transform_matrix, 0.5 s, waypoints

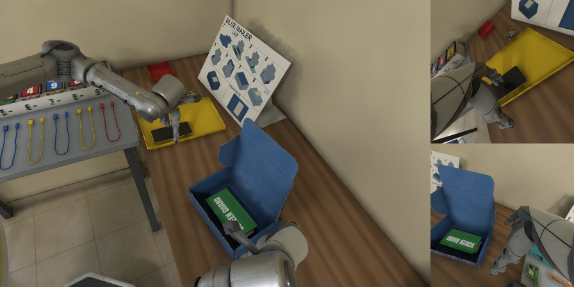R 600 -230 189, -1 42 -91, 100 0 -1, 74, tips 9 -10 133, 16 112 134, 7 47 80, -11 44 71. L 611 302 64, -7 -20 -98, -16 -97 21, 92, tips 10 3 133, 26 -105 135, 7 -105 135, -11 -43 71. Base. Camera 372 -407 795, 34 59 -74, 86 -50 -1
right matrix: 0.007 1.000 -0.013 0.600 0.908 -0.001 0.420 -0.230 0.420 -0.015 -0.907 0.189; gripper: 0.074; thumb: 0.009 -0.010 0.133; index: 0.016 0.112 0.134; middle: 0.007 0.047 0.080; ring: -0.011 0.044 0.071
left matrix: 0.985 -0.160 -0.068 0.611 -0.170 -0.966 -0.197 0.302 -0.034 0.205 -0.978 0.064; gripper: 0.092; thumb: 0.010 0.003 0.133; index: 0.026 -0.105 0.135; middle: 0.007 -0.105 0.135; ring: -0.011 -0.043 0.071
base: 0.000 0.000 0.000

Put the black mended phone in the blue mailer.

right matrix: 0.007 1.000 -0.013 0.600 0.907 -0.001 0.420 -0.230 0.420 -0.015 -0.907 0.189
left matrix: 0.985 -0.159 -0.068 0.610 -0.170 -0.966 -0.197 0.303 -0.035 0.205 -0.978 0.027
